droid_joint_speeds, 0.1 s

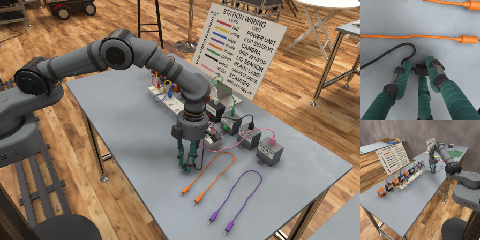R joints -6 47 62 63 -27 69 150, 544 -313 20, -12 -5 -99, -43 -90 9, 32. Torso joints 755. Base. Camera 180 -791 694, 45 65 -62, 82 -57 0

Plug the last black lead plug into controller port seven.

[0.03, -0.04, 0.05, -0.04, 0.01, 0.00, -0.01, 0.79, -0.001, 0.000, 0.000, 0.00]
